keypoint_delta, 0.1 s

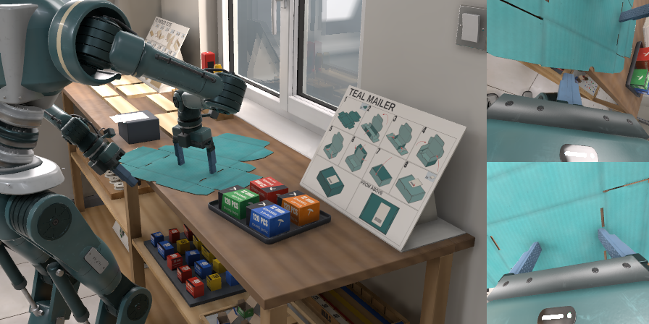R -143 653 1678, 9 99 12, 81 0 -59, 110. L -319 670 1597, 68 73 3, 60 -53 -59, 0. Base. Camera 669, 0 36 93, 100 1 0

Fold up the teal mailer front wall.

R498518497496501498504499494 L507507512503498496497503501 B500500500
